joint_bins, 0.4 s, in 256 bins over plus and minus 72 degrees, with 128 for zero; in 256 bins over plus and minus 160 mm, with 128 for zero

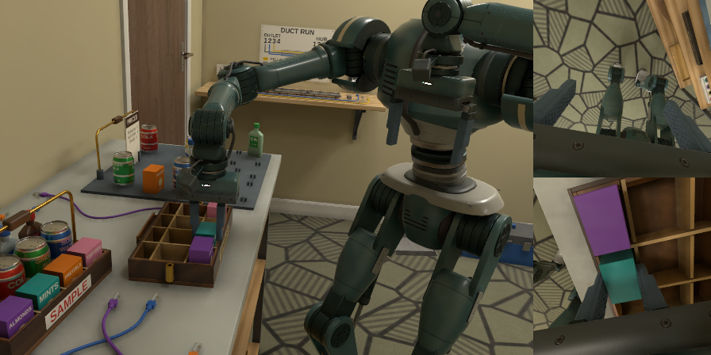R joints 74 25 -83 71 -104 86 1, 550 -141 879, 0 0 -100, 70 -71 0, 35. L joints 107 46 -84 128 -70 96 -96, 321 145 1092, 0 0 -100, 0 -100 0, 110. Torso joints 417. Base. Camera 1029 528 1304, -64 -68 -35, -75 66 6

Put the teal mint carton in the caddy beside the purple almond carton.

128 128 128 128 128 128 128 117 128 128 128 128 128 128 128 255 128 128 128 128
